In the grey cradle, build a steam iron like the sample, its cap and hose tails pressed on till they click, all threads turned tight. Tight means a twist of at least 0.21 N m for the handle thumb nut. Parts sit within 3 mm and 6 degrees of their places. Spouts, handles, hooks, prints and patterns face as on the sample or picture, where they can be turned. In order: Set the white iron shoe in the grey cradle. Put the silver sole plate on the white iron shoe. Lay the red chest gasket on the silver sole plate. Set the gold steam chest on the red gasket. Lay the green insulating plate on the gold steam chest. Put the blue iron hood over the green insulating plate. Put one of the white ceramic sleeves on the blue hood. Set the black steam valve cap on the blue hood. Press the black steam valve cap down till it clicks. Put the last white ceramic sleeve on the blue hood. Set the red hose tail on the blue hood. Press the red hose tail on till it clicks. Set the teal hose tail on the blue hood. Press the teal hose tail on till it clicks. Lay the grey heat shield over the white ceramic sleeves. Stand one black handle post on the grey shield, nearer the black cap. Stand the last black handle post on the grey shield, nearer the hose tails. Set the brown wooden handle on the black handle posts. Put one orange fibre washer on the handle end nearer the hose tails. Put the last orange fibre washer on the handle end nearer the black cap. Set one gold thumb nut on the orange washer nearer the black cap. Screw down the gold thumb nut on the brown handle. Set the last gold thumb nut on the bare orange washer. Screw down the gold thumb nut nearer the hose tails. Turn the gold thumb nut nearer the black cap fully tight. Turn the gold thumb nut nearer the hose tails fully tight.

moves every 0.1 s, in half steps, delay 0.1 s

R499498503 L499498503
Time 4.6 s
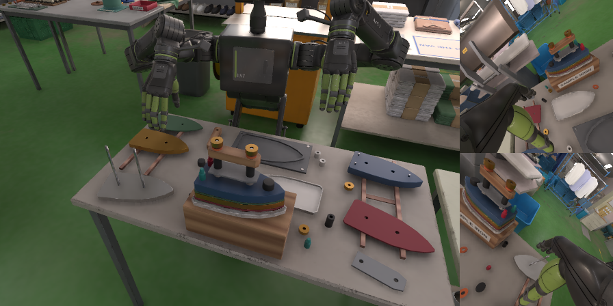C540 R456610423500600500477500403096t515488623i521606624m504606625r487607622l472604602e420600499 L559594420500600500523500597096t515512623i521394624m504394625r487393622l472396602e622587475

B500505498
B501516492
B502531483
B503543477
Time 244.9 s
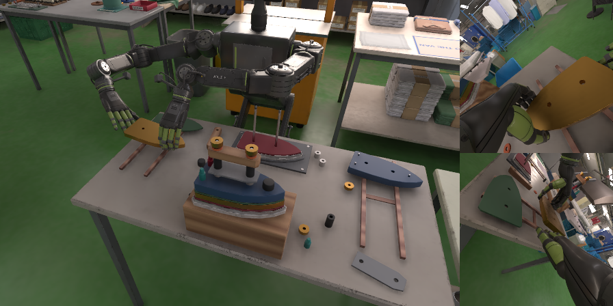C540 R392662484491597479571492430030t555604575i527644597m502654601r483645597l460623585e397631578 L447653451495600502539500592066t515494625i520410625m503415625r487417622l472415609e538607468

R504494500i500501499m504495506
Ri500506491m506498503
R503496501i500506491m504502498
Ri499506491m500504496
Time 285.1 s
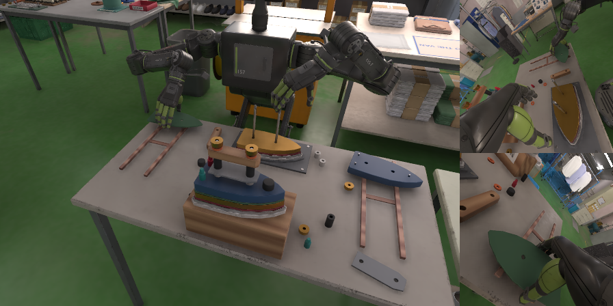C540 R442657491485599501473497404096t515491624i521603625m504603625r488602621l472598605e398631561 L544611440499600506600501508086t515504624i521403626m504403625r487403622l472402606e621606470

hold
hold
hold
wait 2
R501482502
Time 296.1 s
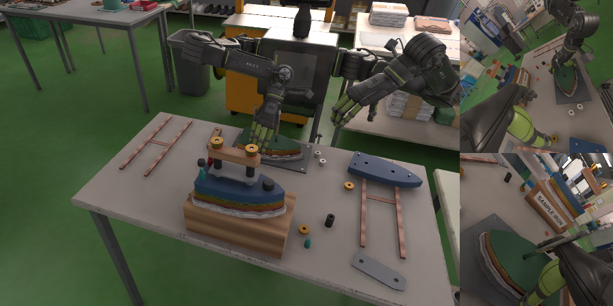C540 R529654452486599502467497406096t514485621i520606624m504607625r488609621l472604603e471589490 L582612420499600505600501507086t515504624i521403626m504403625r487403622l472402606e659606450

R497440502i500504498
R499422503i501503498r499500500
R499410503m500501500
R499402503l500503498
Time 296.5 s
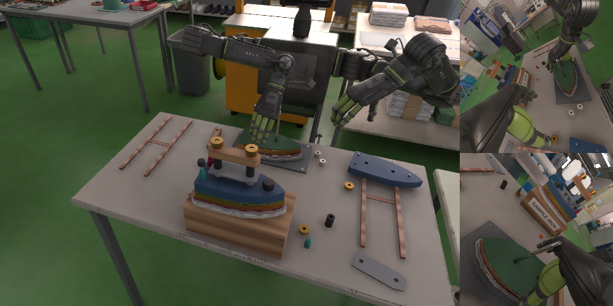C540 R529643452486599501467497406096t515485621i520605624m504608625r488610620l472604602e471583494 L582611420499600505600501507086t515504624i521403626m504403625r487403622l472402606e659606450

R499400503
R499408503m500500499l499503498e508458525
R498420501
R498438501
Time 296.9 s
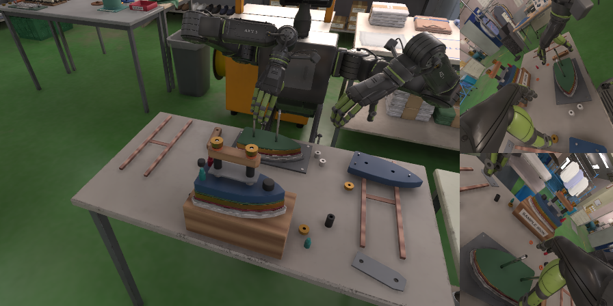C540 R529622452487599501467497406096t515485621i521605625m504609624r487610620l473605602e471574499 L582612420499600505600501507086t515504624i521403626m504403625r487403622l472402606e659606450

R499458503
R499474503
hold
hold
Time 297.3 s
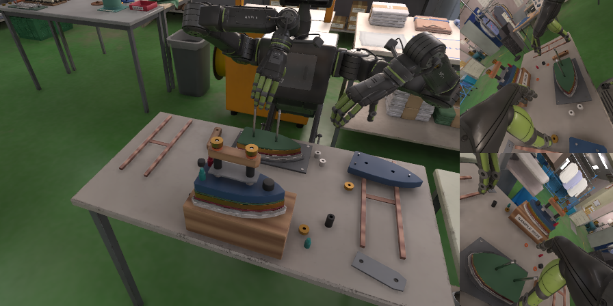C540 R529612452487599501467497406096t515485621i521605625m504609624r487610620l472605602e472570502 L582611420499600505600501507086t515504624i521403626m504403625r487403622l472402606e658606450

hold
Rt508506503i501503499m500507498r499506498l498502499
Ri502503499m501507498r498506498l496501499
Rt508506502m501507498r498506497l496501499
Rt507500500i501503499m501507498r498506497l497501499
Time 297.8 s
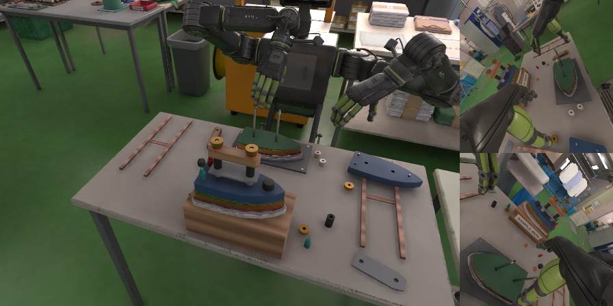C540 R529612452487599501467497406096t521489623i522606624m504614622r486614619l470606601e472570502 L582611420499600505600501507086t515504624i521403626m504403625r487403622l472402606e658606450

Rm500507498r499506497l498503498
Rt505498500m500507498r499506497l498504497
Rt506499499i500503499m500506497r499506497
Rt506499499m500506497r499506496l499503497
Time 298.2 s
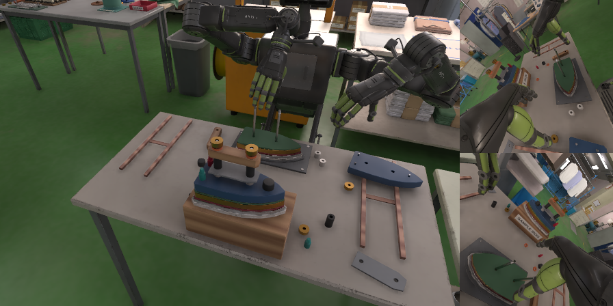C540 R529612452487599501467497406096t528489623i523608623m505622620r485621615l467609599e472570502 L582611420499600505600501507086t515504624i521403626m504403625r487403622l472402606e658606450

Rt506499499i500503499m500506497r500506496l499504497
Rt505501500i500503499m500506497r500506496l499505496
Rt505501500m500505497r500506496l499504496
Rt506501500i501503499m500504498r499506496l499503497
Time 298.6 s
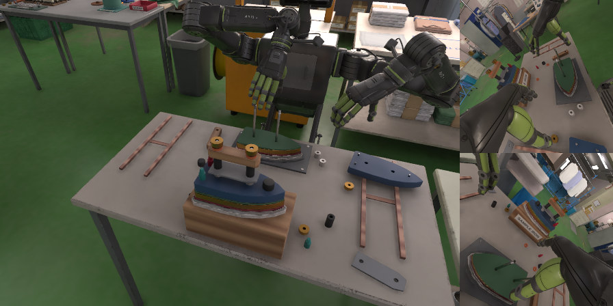C540 R529612452487599501467497406096t535488622i523611622m505630616r484629611l465614595e472570502 L582611420499600505600501507086t515504624i521403626m504403625r487403622l472402606e658606450

Rt506499499m500503499r499506496l498504496
Rt507499498r499505495l498504496 B499507500
Rt507499498i500503498m500502499r500505495l498504496 B497519500
Rt506500498m500502499r500505495l499504496 B495532500
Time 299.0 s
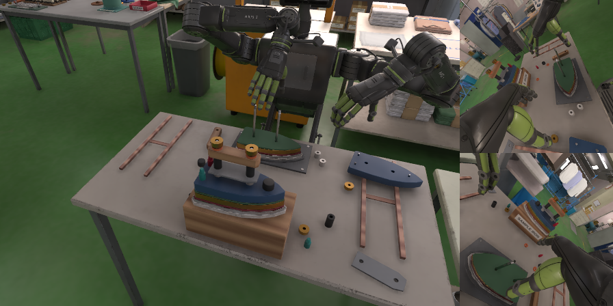C540 R530612452487599501467497406096t543489621i524614621m505634614r483636605l463618590e473570501 L582611420499600505600501507086t515504624i521403626m504403625r487403622l472402606e659606450

R512496500t504500499m500502499r500503497l499504496 B493543500
Rt504500499i500505497r500502498 B492551499
Rt502501500i500506497m500502500r500502499 B491554499
Rt505500499i501506497r500501499l499501498 B491554499
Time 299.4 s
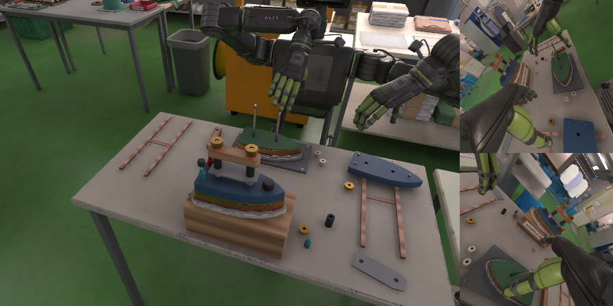C540 R547612449487599501467496406096t549488619i524617619m505636613r483641601l462623585e490570498 L600611417499600505600501507086t515504624i521403626m504403625r487403622l472402606e677606447

Rt506500498i501505497m500502499r500501499 B492551500
Rt507500498m500503499r500502498l500501499 B493544500
Rt507501497i500502498m500503498r500501499l500499501 B495534500
Rt507501498i500503498r500501499 B497522499
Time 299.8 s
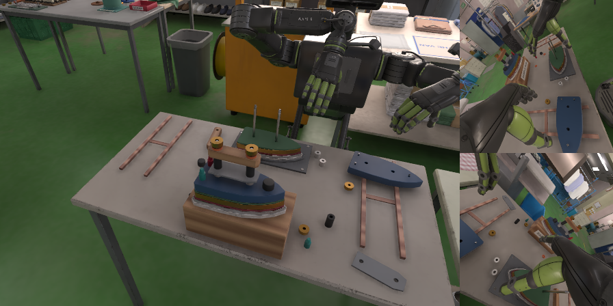C540 R570612445486599501467496406096t556488617i525624615m505639612r483643599l461624584e511570495 L622612413498600505600501507086t515504624i521403626m504403625r487403622l472402606e698606443

Rt505501498i500504497m500503498r500501499l500500499
Ri500505496m500502499l500500499
Rt502500499
Ri500505496m500502499l501499502
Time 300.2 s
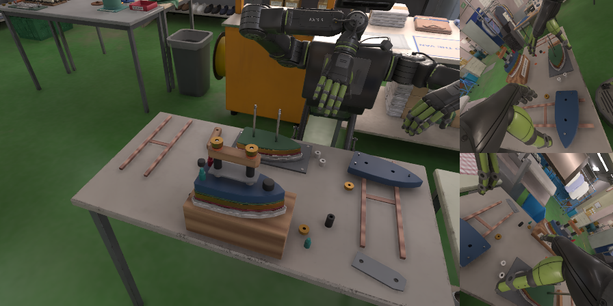C540 R574612444487599501467496406096t563490615i525628612m505643610r483645597l461623584e516570494 L627611412499600505600501507086t515504624i521403626m504403625r487403622l472402606e703606441

Rt502500500i501505496l501499502
Ri501505496
Rt502500499i501504496m500502499l500501499
Rt503500499i500504497m500502499
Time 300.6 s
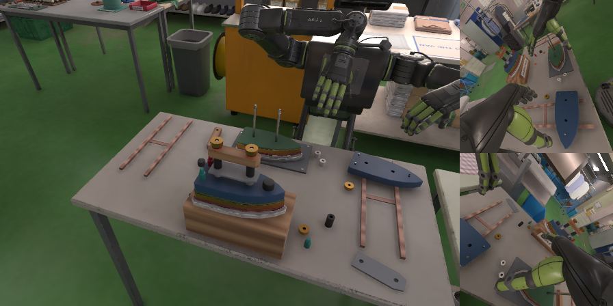C540 R575612444486599501467497406096t565490614i525634607m505645609r483645597l462622586e517570493 L627612411498600505600501507086t515504624i521403626m504403625r487403622l472402606e704606441

Rt502500499i500503497m500502498
Rt502500499m500502498
Rt504501498m500502498 Lt500503500i500497500m500497501r500496500l500498499
R500500504500496500500 L501498502500496500500
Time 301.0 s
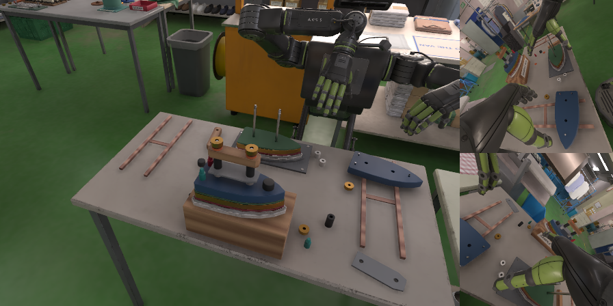C540 R574612444487599501467497406096t568490613i526638603m505648607r483645597l462624585e517570494 L627611412499600505600501507086t515504624i521403626m504403625r487403622l472402606e703606441

R501502506498490501500 L502498503500490500500m500498500
R503506510498482501500t502500499m500501500 L502500503500482500500
R507510512498474501500 L504500502500474500500
R506514515498470501500t502500499 L505500504500470500500
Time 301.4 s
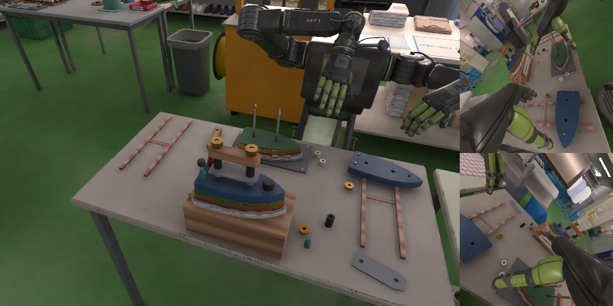C540 R575613444486599499474496404096t571491611i526638603m505649606r483645597l462624585e515571494 L627612412498600505599501514092t515507624i521400626m504400625r487399622l472400605e705606442

R506516515498466501500t504501498 L506502503500466500500
R506516515497464502500t505501497m500500499 L506502503500464500500
R507516517497464502500t505501497 L506500503500464500500
R507514517498464501500t505501497m500500499 L506500503499464498500
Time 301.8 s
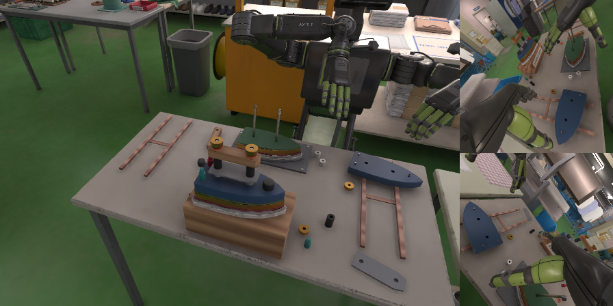C540 R577616447485599494498494400096t575491609i526638603m505650606r483645597l462624585e510575495 L629613412497600505592501538092t515507624i521400626m504400625r487399622l472400605e709606445

R507516517498464501500 L506502503499464498500
R506516515498464501500t504501498m500500501 L506502503500464500500
R506518515498466501500t505501497e477522511 L506502503500464500500
R507524517498466501500t505501496 L506508503500464500500
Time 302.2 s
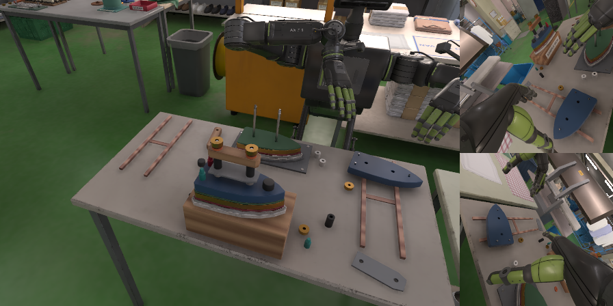C540 R579620450486598488525492404096t581492605i526638603m505650605r483645597l462624585e504581497 L631613412496600504579500561092t515507624i521400626m504400625r487399622l472400605e712606448

R507536517497466502500t506501496 L506520506500466500500
R505564513497468499500t504501497m500500499 L505550504500468500500
R504588511497474499500 L504580502500472500500e523518519
R502602508500482500500t504501497m500500499 L502598503500480500500
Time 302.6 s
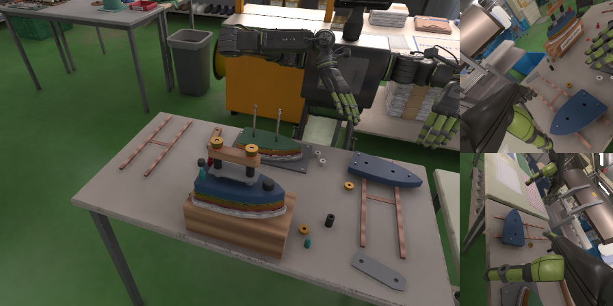C540 R580629452488598483549491413096t587494600i526638603m505649606r483645597l462624585e499589498 L632619412495600503560500580092t515507624i521400626m504400625r487399622l472400605e714607450

R501602506500490500500t505502496 L502598503500490500500
R500592504500494500500t505502496 L499592503500496500500
R499576503t505502496m500500501e496548493 L499576503500498500500
R499554503t505502495e501530495 L499554503
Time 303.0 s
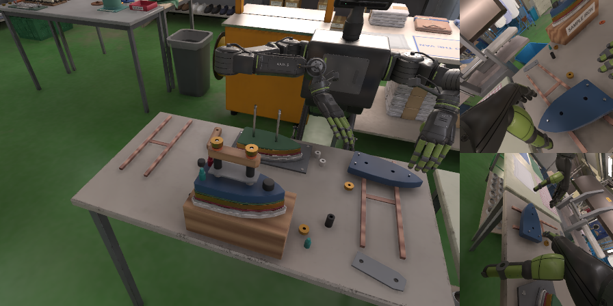C540 R581651453489598482557491418096t592496596i526638603m505649605r483645597l462624585e496603496 L633640412495600503552500585092t515507624i521400626m504400625r487399622l472400605e719613454

R499534503t505502495 L499532503
R499516503t504502496 L499516503
R498506501
Rt502501498 L499500503
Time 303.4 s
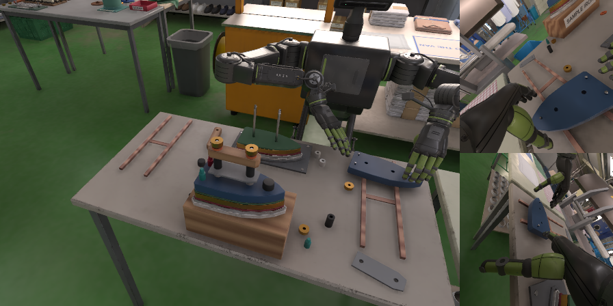C540 R581660453489598482557491418096t598498591i526638603m505650606r483645597l462624585e496608495 L633649412495600503552500586092t515507624i521400626m504400625r487399622l472400605e720615455

Rt502501498
Rt503501497
Rt504502495 L498498501
Rt504502494
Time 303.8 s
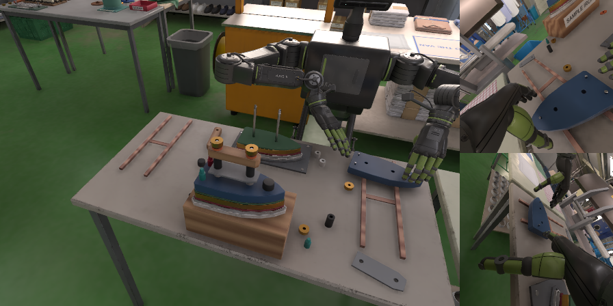C540 R581660453489598482557491418096t601500588i526638603m505649606r483645597l462624584e496609495 L633650412495600503552500586092t515507624i521400626m504400625r487399622l472400605e720616455

Rt505502494
Rt506503493
Rt506504493
R499500503t504503494 L499498503t500498500i500502500r500503500l500502501
